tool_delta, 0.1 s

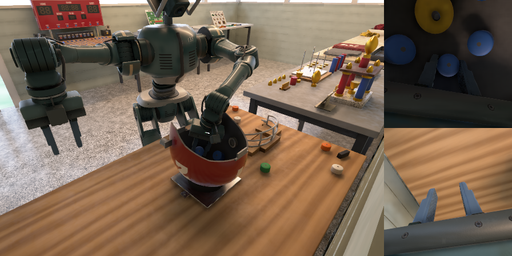R -299 301 426, -1 100 0, 81 1 59, 40. L 26 477 638, -24 96 11, -97 -25 6, 34. Base. Camera 556, 0 51 86, 100 0 0

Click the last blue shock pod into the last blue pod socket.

R500500500 L499499500500500500510 B500500500
